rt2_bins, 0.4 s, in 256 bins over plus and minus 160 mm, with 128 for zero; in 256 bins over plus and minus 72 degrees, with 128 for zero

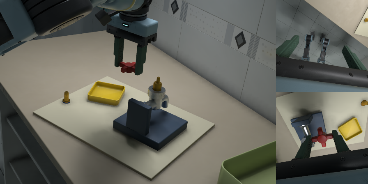R 532 -427 174, 0 -1 -100, 1 100 -1, 51. L 427 7 290, 0 0 -100, 0 -100 0, 110. Base. Camera -211 -945 603, 73 48 -48, 59 -80 10

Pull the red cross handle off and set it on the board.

0 101 176 77 128 128 128 160 128 128 128 128 128 128 0 128 128 128
